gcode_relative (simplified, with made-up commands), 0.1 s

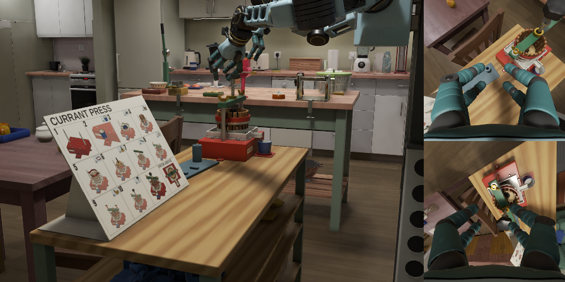R 539 -167 372, 22 13 -97, -88 45 -14, 51, tips 19 -33 131, 19 34 131, -19 34 131, -19 -34 131. L 530 154 321, 51 -38 -77, -66 -75 -6, 31, tips 18 24 131, 19 -23 131, -19 -23 131, -19 23 131. Base. Camera 22 1575 424, 35 -91 -21, -93 -36 0

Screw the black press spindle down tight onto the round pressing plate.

T1 G91 G1 X3.2 Y17.5 Z-6.1 A-2.2 B2.1 C9.8 S51.2
T2 G91 G1 X0.0 Y0.0 Z0.0 A0.0 B0.0 C0.0 S30.4
